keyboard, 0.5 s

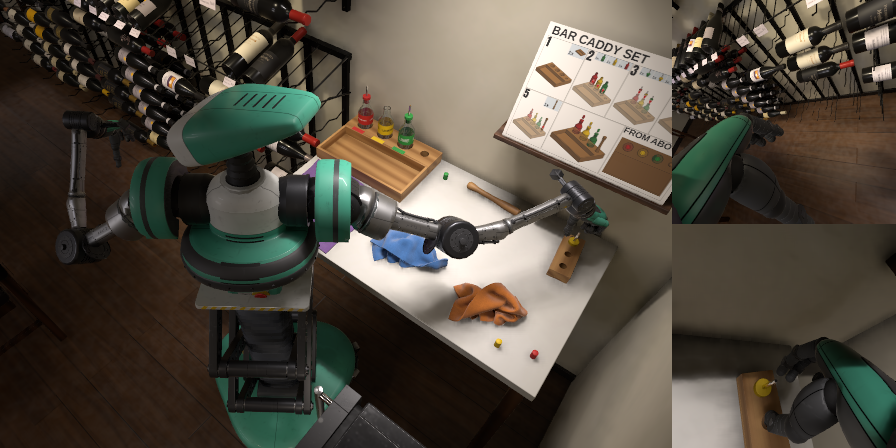R 685 1064 863, -2 100 2, 95 2 30, 44, tips 15 17 124, 23 76 125, 6 76 125, -10 41 66, -22 39 60. L -659 966 1109, 0 100 0, -3 0 -100, 96, tips 15 12 123, 21 -106 124, 4 -106 125, -13 -107 122, -28 -104 102. Base. Camera 1169, -1 77 64, 100 1 0

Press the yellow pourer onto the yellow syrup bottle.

R> d10 f4 w7 e2 x1
